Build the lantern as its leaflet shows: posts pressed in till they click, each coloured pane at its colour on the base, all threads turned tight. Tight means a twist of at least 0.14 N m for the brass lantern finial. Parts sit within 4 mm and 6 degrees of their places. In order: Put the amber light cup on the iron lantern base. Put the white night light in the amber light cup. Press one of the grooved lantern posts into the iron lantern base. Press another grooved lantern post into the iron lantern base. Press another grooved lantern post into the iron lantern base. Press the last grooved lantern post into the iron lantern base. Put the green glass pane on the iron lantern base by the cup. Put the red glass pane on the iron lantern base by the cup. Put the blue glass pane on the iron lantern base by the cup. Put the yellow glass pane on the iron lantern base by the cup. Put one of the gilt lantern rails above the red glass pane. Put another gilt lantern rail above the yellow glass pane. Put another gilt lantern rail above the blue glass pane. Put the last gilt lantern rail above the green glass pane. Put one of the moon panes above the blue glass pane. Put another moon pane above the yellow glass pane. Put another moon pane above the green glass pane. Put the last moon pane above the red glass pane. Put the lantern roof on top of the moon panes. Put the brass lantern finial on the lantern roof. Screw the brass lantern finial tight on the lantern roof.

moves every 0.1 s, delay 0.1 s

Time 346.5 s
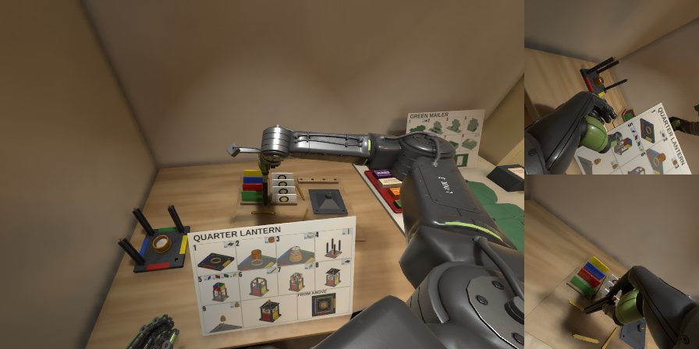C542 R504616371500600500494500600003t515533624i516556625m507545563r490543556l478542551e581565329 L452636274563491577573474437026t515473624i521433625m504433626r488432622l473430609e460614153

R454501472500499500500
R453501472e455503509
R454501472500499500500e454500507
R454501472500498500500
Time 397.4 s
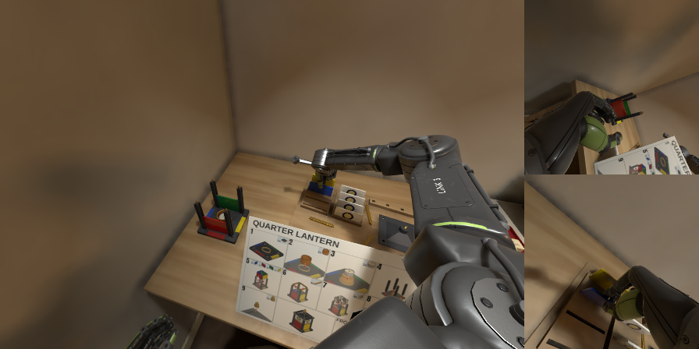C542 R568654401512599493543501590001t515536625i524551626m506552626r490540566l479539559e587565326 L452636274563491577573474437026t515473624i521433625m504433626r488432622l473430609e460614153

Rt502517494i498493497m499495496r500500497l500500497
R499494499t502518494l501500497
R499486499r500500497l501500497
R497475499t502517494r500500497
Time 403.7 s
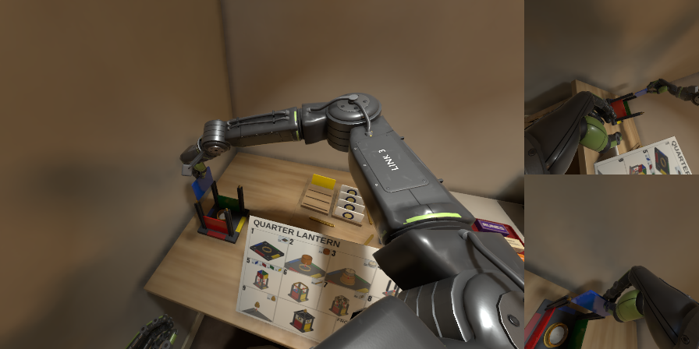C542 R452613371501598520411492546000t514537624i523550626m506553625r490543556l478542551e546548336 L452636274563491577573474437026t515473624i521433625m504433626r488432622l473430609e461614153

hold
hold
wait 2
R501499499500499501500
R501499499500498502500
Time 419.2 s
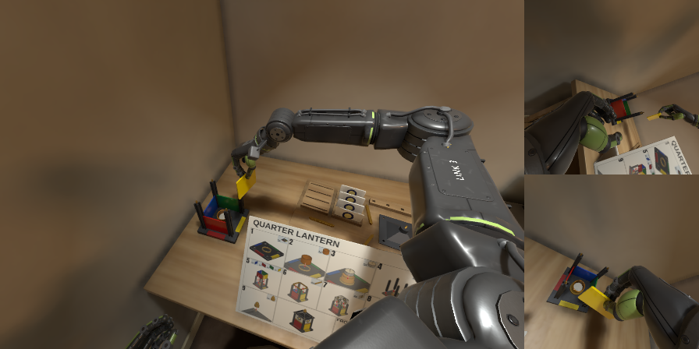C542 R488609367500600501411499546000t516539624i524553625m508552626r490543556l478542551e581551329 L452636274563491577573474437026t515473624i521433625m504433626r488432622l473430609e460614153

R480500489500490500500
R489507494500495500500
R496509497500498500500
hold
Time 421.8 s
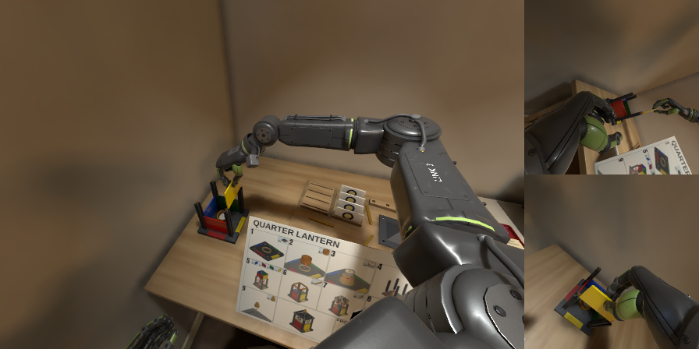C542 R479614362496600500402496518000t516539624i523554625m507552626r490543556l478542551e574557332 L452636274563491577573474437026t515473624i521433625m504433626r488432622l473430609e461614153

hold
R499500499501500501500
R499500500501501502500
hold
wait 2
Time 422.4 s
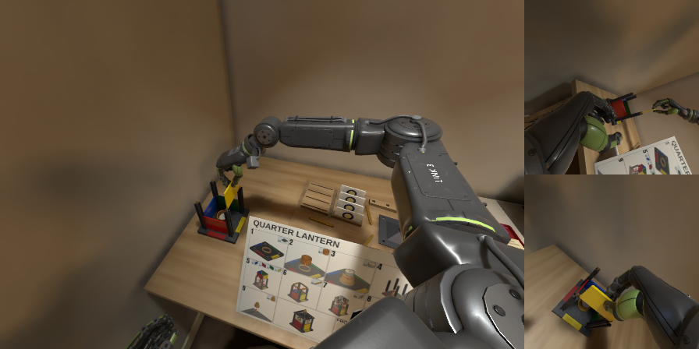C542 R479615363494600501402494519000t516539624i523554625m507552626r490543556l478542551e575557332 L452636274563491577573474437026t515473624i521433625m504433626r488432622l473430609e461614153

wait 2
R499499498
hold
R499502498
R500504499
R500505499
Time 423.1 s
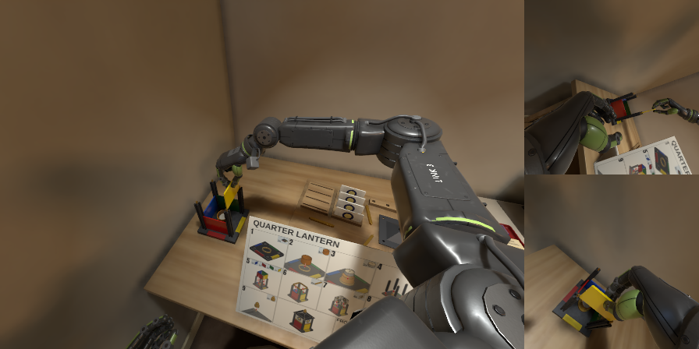C542 R478615362494600501402494519000t516539624i523554625m507552626r490543556l478542551e575557332 L452636274563491577573474437026t515473624i521433625m504433626r488432622l473430609e461614153

R500504500
R500502499
hold
hold
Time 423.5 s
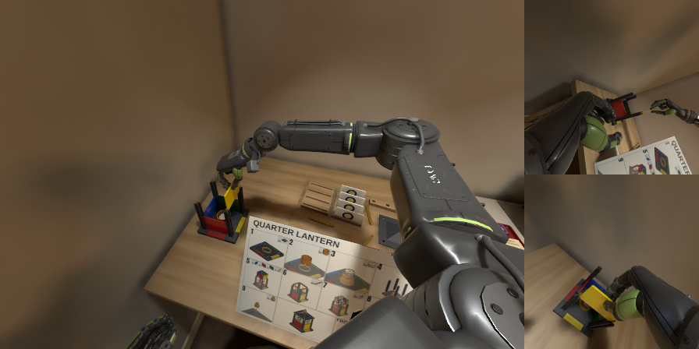C542 R479617362494600501402494519000t516539624i523554625m507552626r490543556l478542551e575558332 L452636274563491577573474437026t515473624i521433625m504433626r488432622l473430609e461614153

R499499499
hold
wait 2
R500507499
R500516499
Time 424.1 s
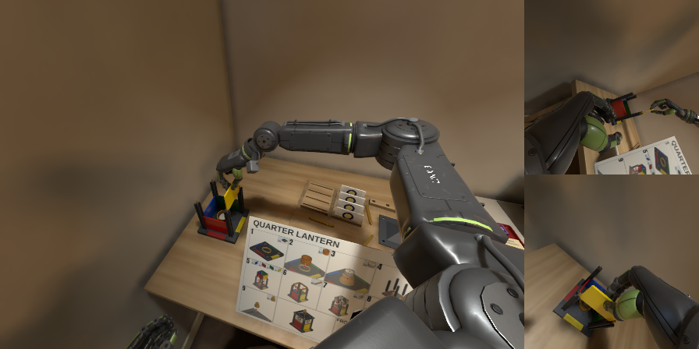C542 R478618362494600501402494519000t516539624i523554625m507552626r490543556l478542551e575559332 L452636274563491577573474437026t515473624i521433625m504433626r488432622l473430609e461614153

R500525499
R500530500e496511501
R500534500e495510501
R500534499e493515501
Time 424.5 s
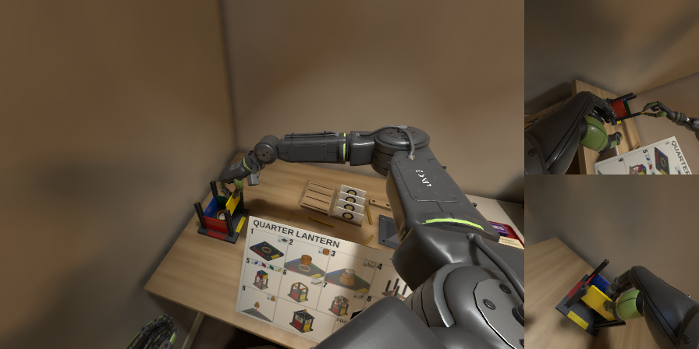C542 R478630362494600501402494519000t516539624i523554625m507552626r490543556l478542551e573563332 L452636274563491577573474437026t515473624i521433625m504433626r488432622l473430609e461614153

R500535499e494517500
R499533500
R500529499
R500521499
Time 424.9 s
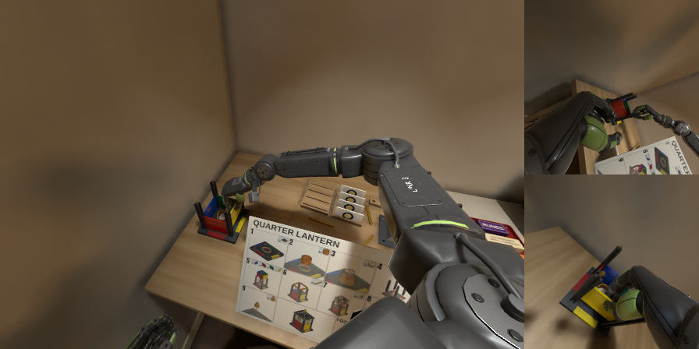C542 R478645362494600500402494519000t516539624i523554625m507552626r490543556l478542551e570570332 L452636274563491577573474437026t515473624i521433625m504433626r488432622l473430609e461614153

R500516499
R500511500
R500505500t499514495
hold
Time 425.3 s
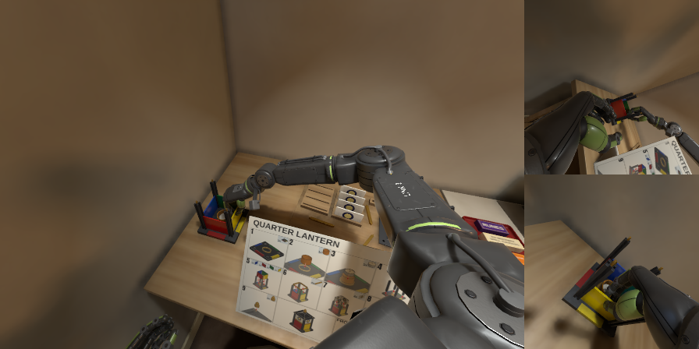C542 R479652362494600501402494519000t516539624i523554625m507552626r490543556l478542551e569574332 L452636274563491577573474437026t515473624i521433625m504433626r488432622l473430609e461614153

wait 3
R500500499t500507498i500497499m499496498
Rt500499500i500499500m500499500
Rt500498500i500502500m500502500
Rt500496500i500504500m500504500
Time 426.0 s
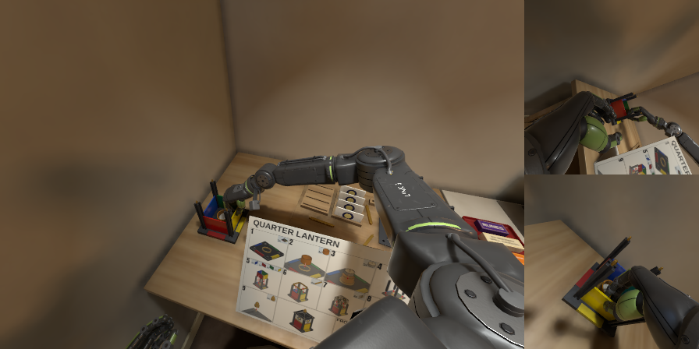C542 R478652362494600501402494519001t515537625i524554625m507552626r490543556l478542551e569575332 L452636274563491577573474437026t515473624i521433625m504433626r488432622l473430609e461614153

Rt500491499i500512500m500514500r500499502l500499501
Rt500491500i500510500m500513500r500497503l500498505
Rt500495500i500506500m500508499r500498506l500499504
Rr500499504l501498504
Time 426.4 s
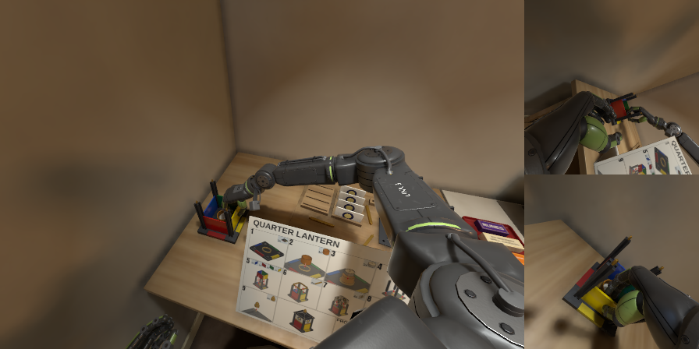C542 R479652362494600501402494519018t515530624i523563625m507563626r490542557l478541552e569575332 L452636274563491577573474437026t515473624i521433625m504433626r488432622l473430609e461614153

R499494499l501499504
R499487499r500500502l501499504
R500477500r500500502
R500468500r500500502
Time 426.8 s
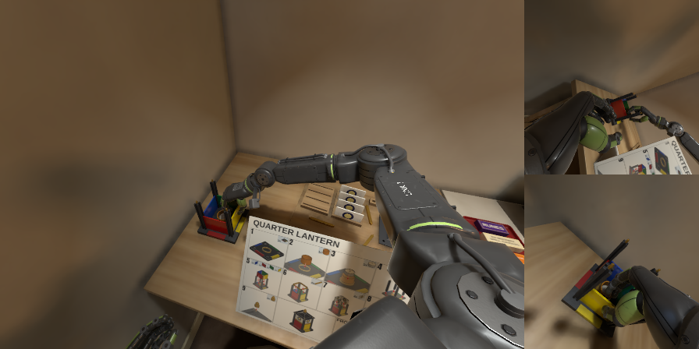C542 R478649362494600501402494519021t515529624i523565625m507565625r490541562l479539558e569573332 L452636274563491577573474437026t515473624i521433625m504433626r488432622l473430609e461614153

R500461499r500500502l500500501e508477501
R500455498r500500502
R500456499r500500502
R499461499
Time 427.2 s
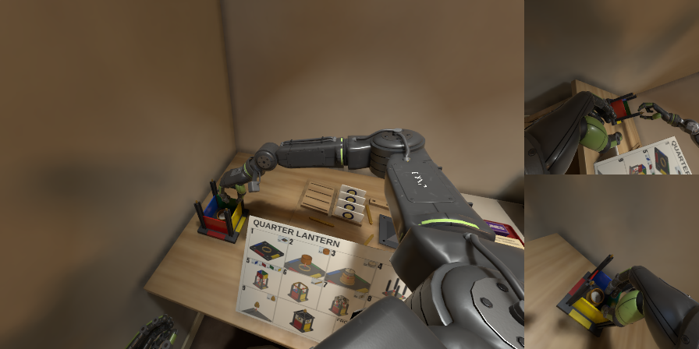C542 R479633362494600501402494519021t515529624i523565625m507565625r490541564l479539559e573564332 L452636274563491577573474437026t515473624i521433625m504433626r488432622l473430609e460614153

R499469499
R500477499
R500486500
hold
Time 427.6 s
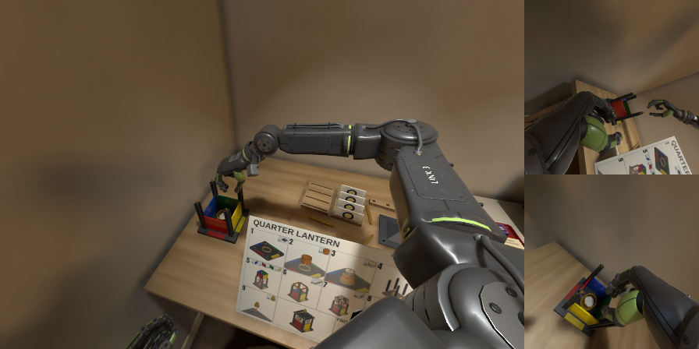C542 R479619362494600501402494519021t515529624i523565625m507565625r490541566l479539559e575559332 L452636274563491577573474437026t515473624i521433625m504433626r488432622l473430609e460614153

hold
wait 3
Rt499496501i500506502m499496498
Rt499484502i498520503m499485486
Rt499470501i497532501m499478467
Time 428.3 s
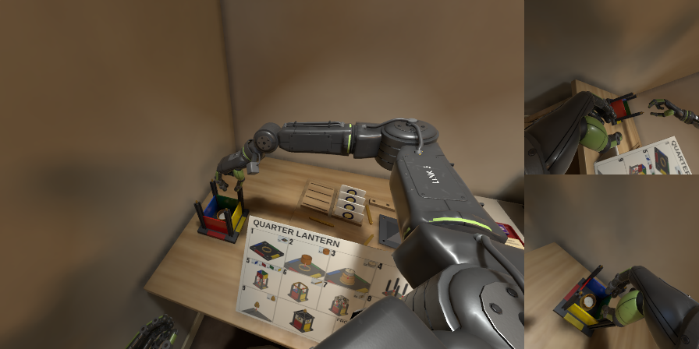C542 R478619362494600501402494519022t515528624i523566626m506564624r490541566l479539559e574559332 L452636274563491577573474437026t515473624i521433625m504433626r488432622l473430609e460614153

Rt500466498i494532497m500482460
Rt501473496i495522495m500493468
Rt501485497i495510497m501499484
Rm501500494
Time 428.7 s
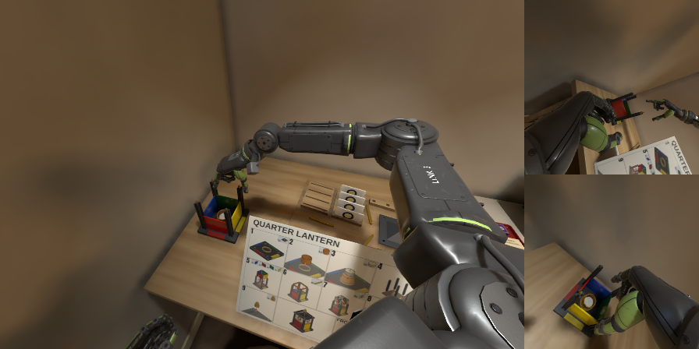C542 R478619362494600501402494519062t515494624i518600626m506542583r490541566l479539559e575559332 L452636274563491577573474437026t515473624i521433625m504433626r488432622l473430609e460614153

Rm501501496
hold
R500499499t500506501i500491501m500501497
R504501499500503499500t500512502i500483502
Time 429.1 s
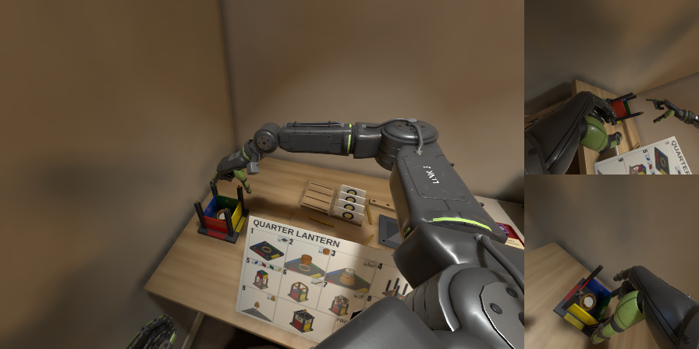C542 R478619362494600501402494519072t515487623i516605624m506543575r490541566l479539559e575559332 L452636274563491577573474437026t515473624i521433625m504433626r488432622l473430609e460614153

R510503499500506499500t500515501i500484501
R516504499501510499500t500513500i500487500
R520506500501513499500t499510500i499489500e516494494
R524508500500515498500t499512500i499488500e517494493
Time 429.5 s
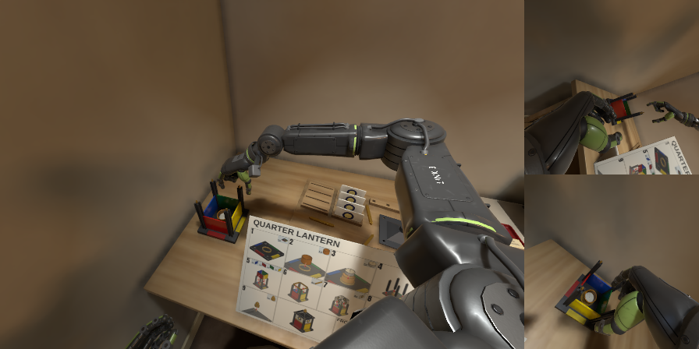C542 R483620362495600502404495528048t515503625i516587625m506543574r490541566l479539559e578558331 L452636274563491577573474437026t515473624i521433625m504433626r488432622l473430609e461614153

R527510500500517498500t500513500i500488500
R529512500500519498500t500511500i500488500
R529511500500519498500t500509500i500487500
R529511500500519497500t500509500i500494500
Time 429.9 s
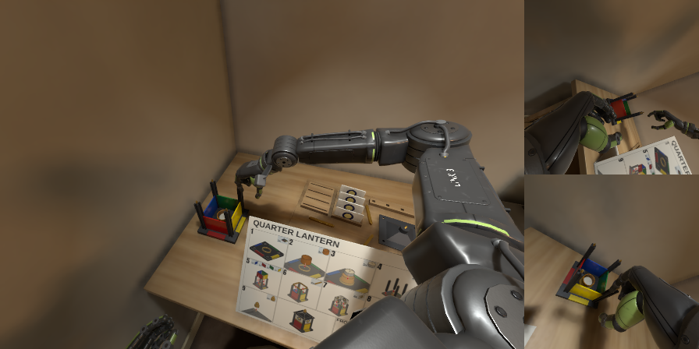C542 R494625362498600503414497551026t515516625i515573626m506543574r490541566l479539559e586558327 L452636274563491577573474437026t515473624i521433625m504433626r488432622l473430609e461614153

R528510500500518497500t500510500i500494500
R528510501501518498500t500501500
R529511501501519498500t501503499i501492498m500500499l500500499
R529511500500519498500t500505500i500499500m500501500l501500500
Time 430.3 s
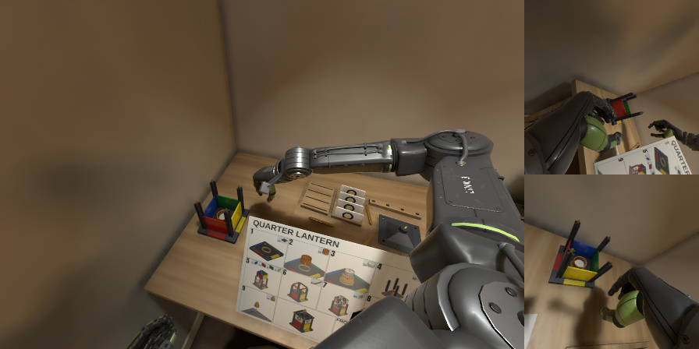C542 R507630363503600503432500573013t515526625i515564626m506543574r490541566l479539559e594560322 L452636274563491577573474437026t515473624i521433625m504433626r488432622l473430609e461614153

R528511500500518497500t501506499i501496499
R528511501500518497500t501510498i501493498m500500498r500500498l500501498
R528511500500518498500t500501500i500502500m500500501r500500501l500500501
R528511501500519498500l500500501e508501494
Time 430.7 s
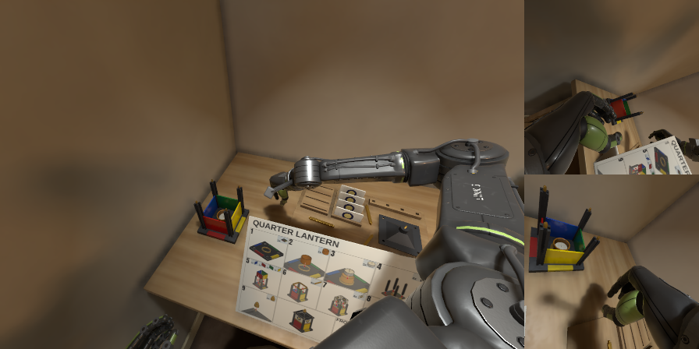C542 R520635363507600502455501589005t516531624i516559624m506544573r490541565l479539559e598563319 L452636274563491577573474437026t515473624i521433625m504433626r488432622l473430609e460614153

R528511501500519497500e505501496
R528510501501518497500e505500496
R528511500501518497500e504503496
R528511501500518497500e503503497
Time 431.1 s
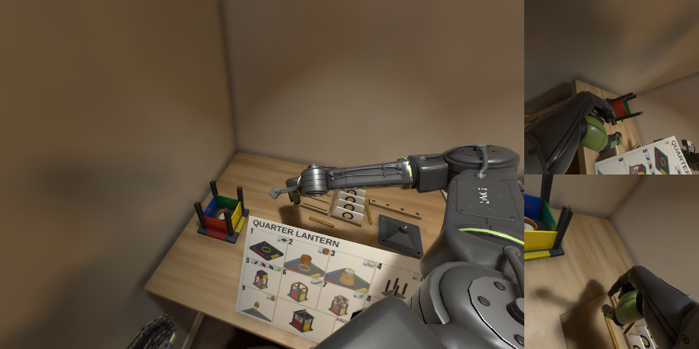C542 R533640363510599500482502598008t515531624i516563625m507544575r490541566l479539560e601563316 L452636274563491577573474437026t515473624i521433625m504433626r488432622l473430609e460614153

R528511501500518498500
R528510501500518498500
R528510501500519497500
R529511501500519497500
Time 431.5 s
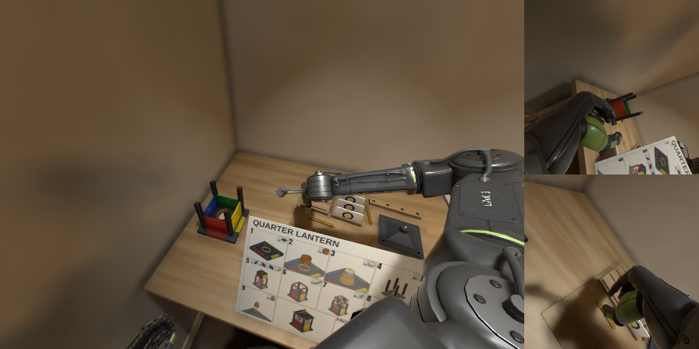C542 R545645363513599498506502600008t515530624i516563625m507544575r490541566l479539560e603565314 L452636274563491577573474437026t515473624i521433625m504433626r488432622l473430609e460614153

R527511501501517498500
R524512500500515498500
R519514501500512498500
R511515501500508498500
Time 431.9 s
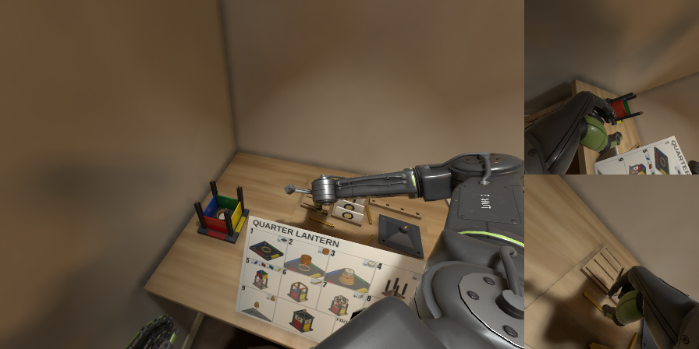C542 R559651363515599494535501594008t515530624i516563625m507544575r490541566l479539560e604566313 L452636274563491577573474437026t515473624i521433625m504433626r488432622l473430609e460614153

R505514500500504499500
R501508500
hold
R499499499
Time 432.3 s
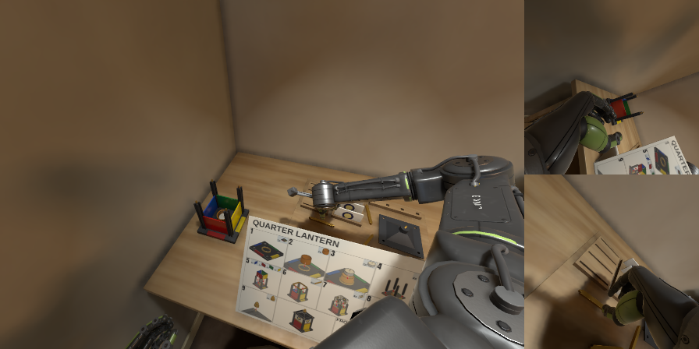C542 R562656363516598492542500591008t515530624i516563625m507544575r490541566l479539560e602568314 L452636274563491577573474437026t515473624i521433625m504433626r488432622l473430609e460614153

hold
hold
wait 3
R498499500
hold
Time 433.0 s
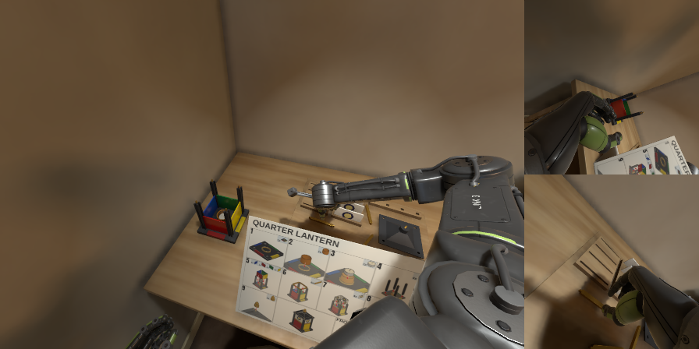C542 R562657363516598492542500591008t515530624i516563625m507544575r490541566l479539560e602568314 L452636274563491577573474437026t515473624i521433625m504433626r488432622l473430609e460614153

hold
hold
R500506501
R500514501
R499519501
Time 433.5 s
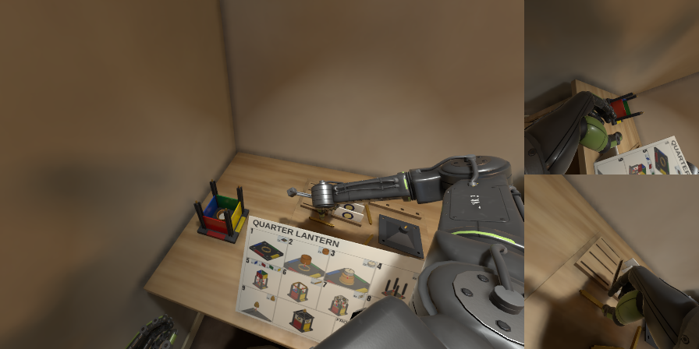C542 R562658364516598492542500591008t515530624i516563625m507544575r490541566l479539560e602569315 L452636274563491577573474437026t515473624i521433625m504433626r488432622l473430609e460614153

R499521500e490506507
R499518500
R499513500
R499507499
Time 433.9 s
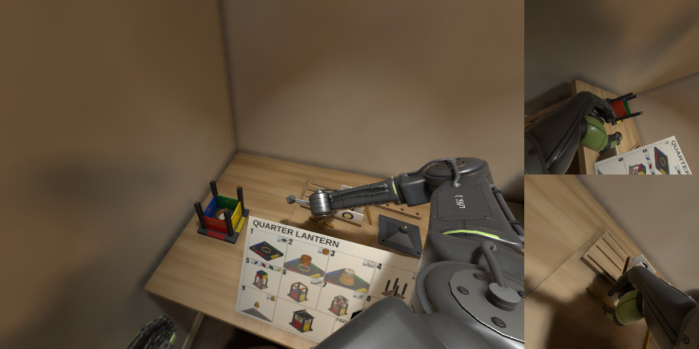C542 R562667364516598492542500591008t515530624i516563625m507544575r490541566l479539560e598572317 L452636274563491577573474437026t515473624i521433625m504433626r488432622l473430609e460614153

R499502499
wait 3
R499500500
R499501500
hold
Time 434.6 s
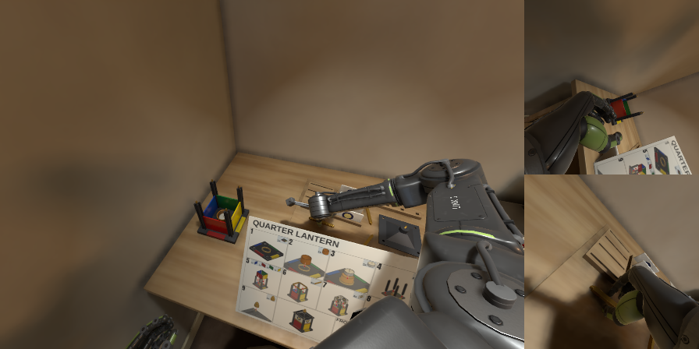C542 R562669364516598492542500591008t515530624i516563625m507544575r490541566l479539560e597573318 L452636274563491577573474437026t515473624i521433625m504433626r488432622l473430609e460614153

Ri499500500
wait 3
Rt500505500i500496500
hold
hold
Rt501506500i501494500
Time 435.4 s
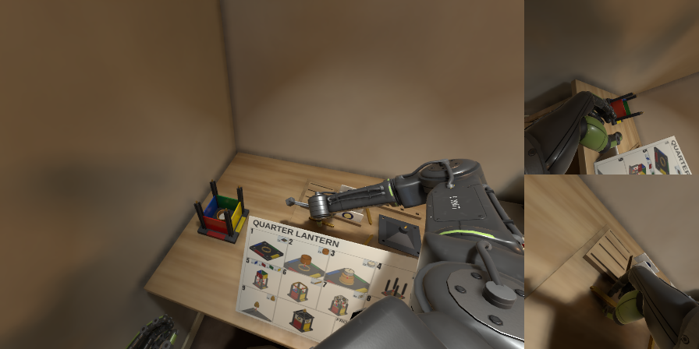C542 R562669364516599493542500591007t514531625i515562626m507544575r490541566l479539560e597573318 L452636274563491577573474437026t515473624i521433625m504433626r488432622l473430609e460614154

Ri501494500
Rt500504500i501494500
Rt500500499i501493500
Rt501506498i502490497m500500499r500500499l500500499
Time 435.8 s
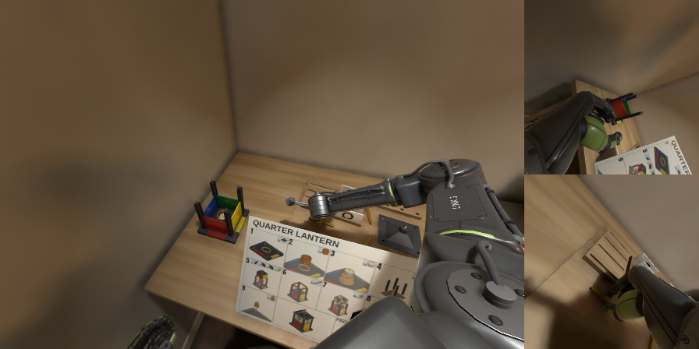C542 R562669364516599493542500591000t515536625i515560627m507544575r490541566l479539560e597573318 L452636274563491577573474437026t515473624i521433625m504433626r488432622l473430609e460614154

Rt502513495i503485494m500500497r500500497l500500497
Rt502518493i504480491l501500497
R499498498m500500497r500500497
R498490498t502515495m500500497r500500497l501501497
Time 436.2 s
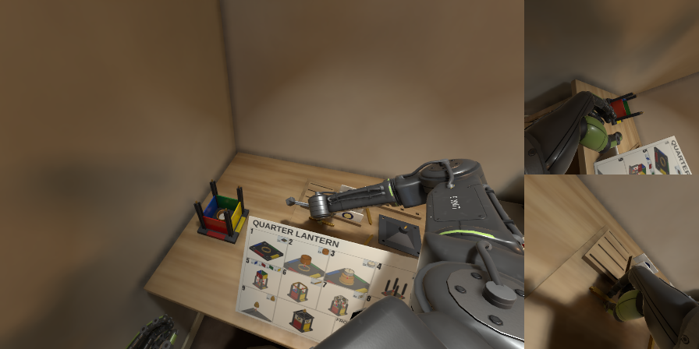C542 R562669364516598493543499591000t515539624i517558626m507544572r490541564l479539558e597573318 L452636274563491577573474437026t515473624i521433625m504433626r488432622l473430609e460614153

R495479499500500500500t501513496i500483493m500500497
R490471498t502508498i498489496m500500497r500500497
R480470497t503507498i499491497m500500497r500500497l500500498
R465475496500499500500t504509497m500500497l500500498
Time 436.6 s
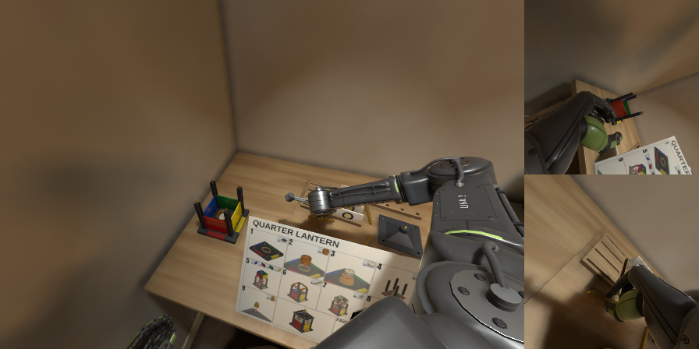C542 R561663364516598493542500591000t513538624i517557626m507544569r490541561l479540555e599570316 L452636274563491577573474437026t515473624i521433625m504433626r488432622l473430609e460614153

R455478495500498500500t504511496i502489496m500500497r500501497l500500498
R452479495t502509497i501491497m500500497l500501498e471498520
R452479495499498500500t501508498
R452479494m500501498r499501499
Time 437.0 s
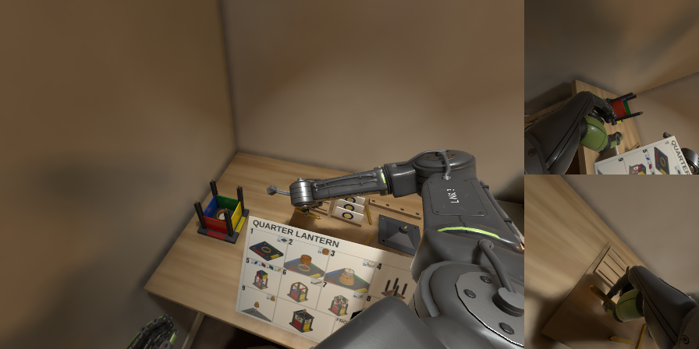C542 R543651362516599493541500591000t516537624i516557626m507544565r491541558l479540552e591569323 L452636274563491577573474437026t515473624i521433625m504433626r488432622l473430609e460614153

R453479493500498500500l500501500
R453479494
R453479494500499500500e460495515
R452479494500498500500
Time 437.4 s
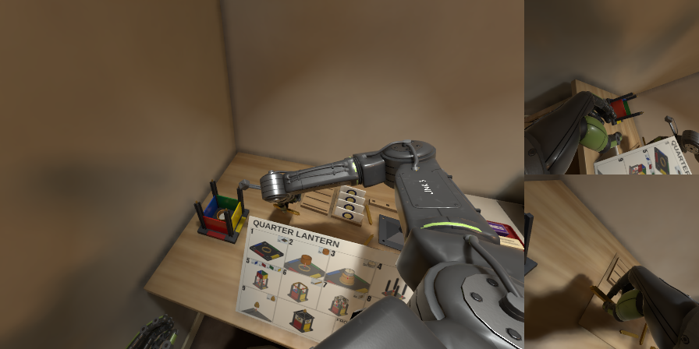C542 R522642360516599494538500592000t516537625i516557626m507545563r490542557l478541552e577569330 L452636274563491577573474437026t515473624i521433625m504433626r488432622l473430609e461614153

R453479494
R453479494499498500500
R453479494
R453479495500498500500e457492503
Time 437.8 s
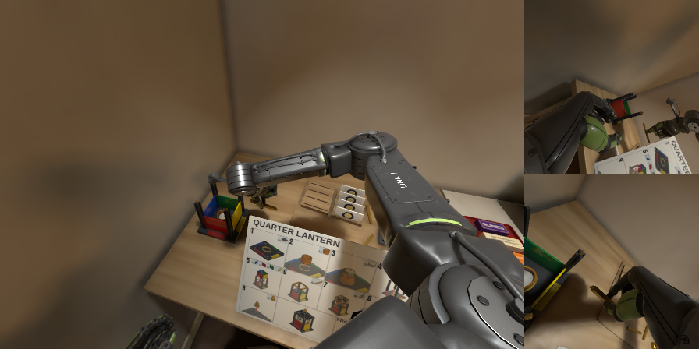C542 R504634358516599494536500593000t516537625i516557626m507545563r490542557l478542552e560567335 L452636274563491577573474437026t515473624i521433625m504433626r488432622l473430609e460614153

R453479495e456491500
R454479494500498500500e457489498
R454480493500498501500e455483495
R454481493e456483492 Le500500500
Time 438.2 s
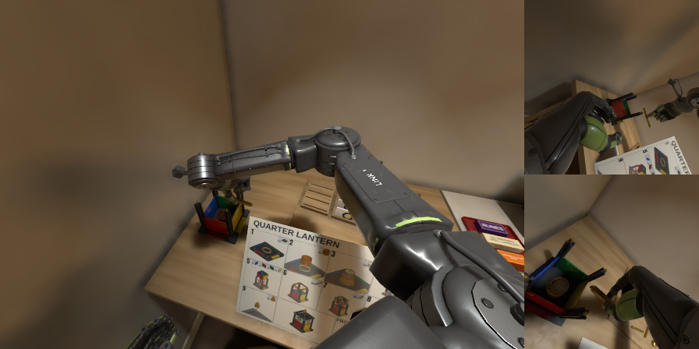C542 R481624356517598494533500594000t516537625i516557626m507545563r490542557l478542552e540563336 L452636274563491577573474437026t515473624i521433625m504433626r488432622l473430609e461614153

R460488495501499501500t500510497r500501500
R471506496500498500500
R481513498t500509497r500501499
R492515499
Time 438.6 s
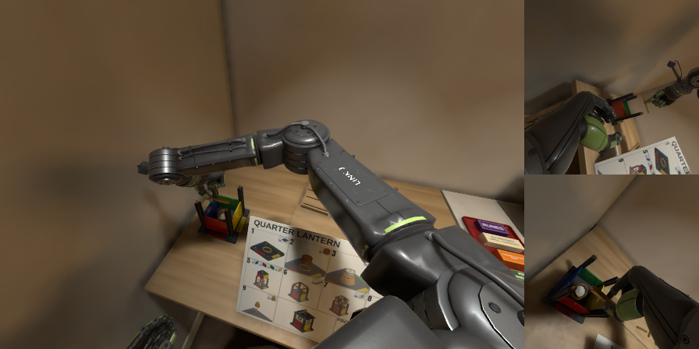C542 R465620355516598494532500595000t515537624i516557626m507545563r490542557l478542552e524560333 L452636274563491577573474437026t515473624i521433625m504433626r488432622l473430609e461614153

R499511499
hold
hold
R501499500
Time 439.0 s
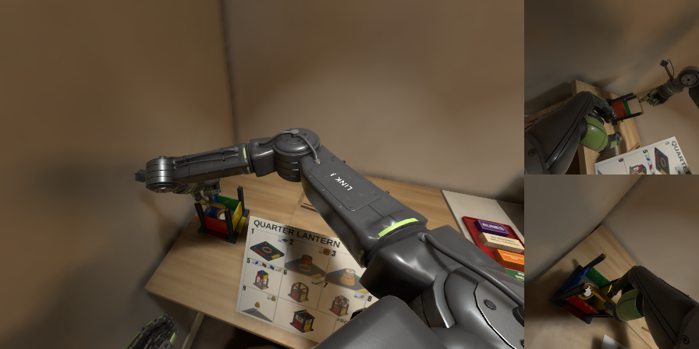C542 R461626354516598494531501595000t515537624i516557626m507545563r490543556l478542552e521563331 L452636274563491577573474437026t515473624i521433625m504433626r488432622l473430609e461614153

R501499500
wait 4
R502499499
R503499499
hold
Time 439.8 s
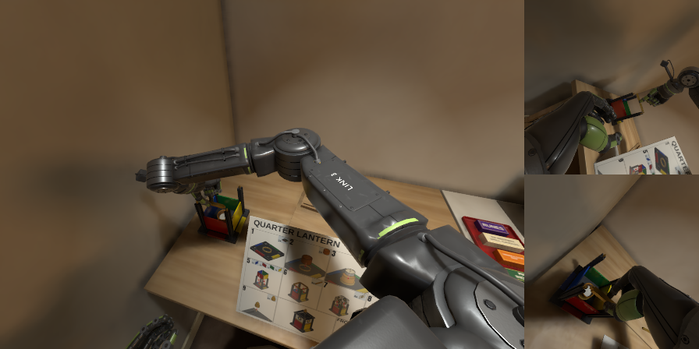C542 R462626354516599494531500595000t515537624i516557626m507545563r490543556l478542552e522563331 L452636274563491577573474437026t515473624i521433625m504433626r488432622l473430609e461614153

hold
hold
R500500500499501498500
R500501500497501497500
R499504500497500497500
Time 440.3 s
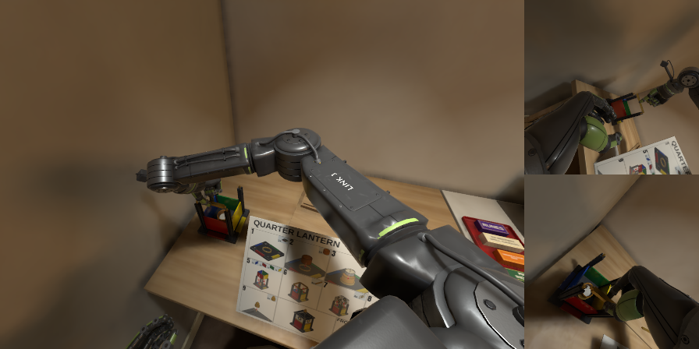C542 R462626354517598494532501595000t515537624i516557626m507545563r490543556l478542552e521563331 L452636274563491577573474437026t515473624i521433625m504433626r488432622l473430609e461614153

R500506500498500498500
R501504500
hold
hold
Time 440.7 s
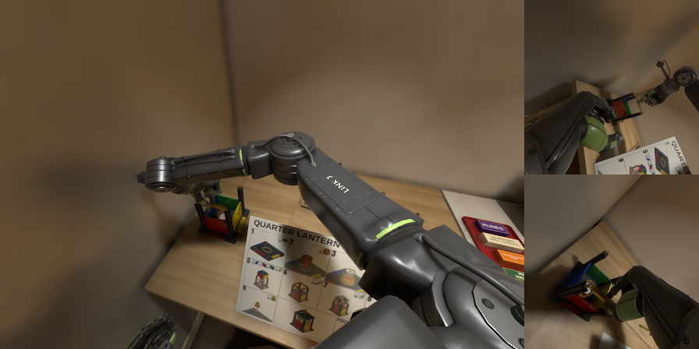C542 R462628355520597490532503595000t515537624i516557626m507545563r490543556l478542552e519565330 L452636274563491577573474437026t515473624i521433625m504433626r488432622l473430609e461614153

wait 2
R500500500
R500501500
R500502499
R500503499
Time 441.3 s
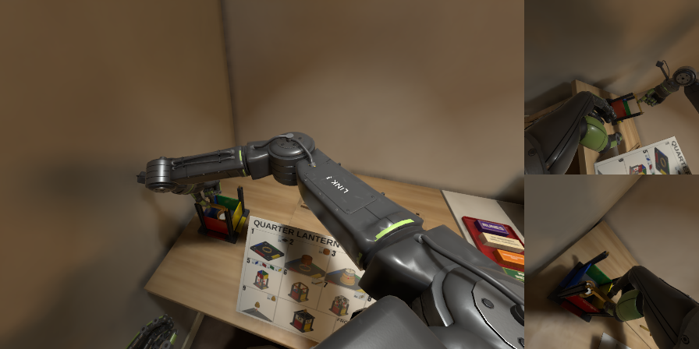C542 R461629355520597490532503595000t515537624i516557626m507545563r490543556l478542552e519565330 L452636274563491577573474437026t515473624i521433625m504433626r488432622l473430609e461614153

R501504499
R501504500
R501502500
hold
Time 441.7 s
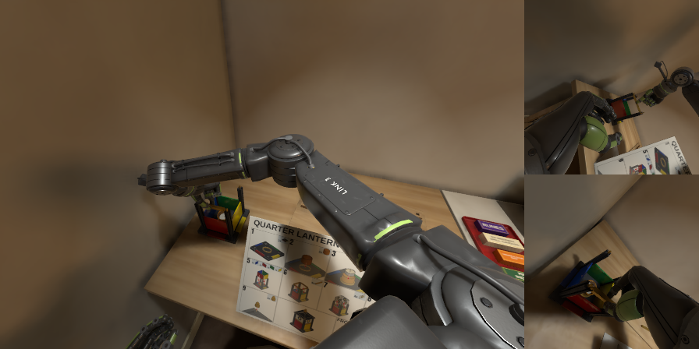C542 R461631355520597490532503595000t515537624i516557626m507545563r490543556l478542552e519566330 L452636274563491577573474437026t515473624i521433625m504433626r488432622l473430609e461614153

hold
hold
hold
R501506500
R501514500
